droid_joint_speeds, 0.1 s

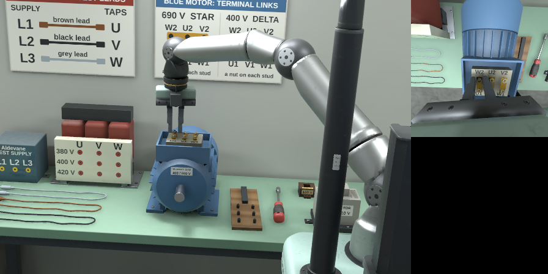R joints -43 47 20 57 -15 79 -128, 442 519 244, 0 0 -100, 13 -99 0, 17. Torso joints 514. Camera -1182 352 800, 94 5 -34, 6 -100 4

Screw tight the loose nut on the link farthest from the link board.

[0.01, 0.00, 0.02, 0.01, -0.02, 0.00, -0.15, 0.99, 0.000]
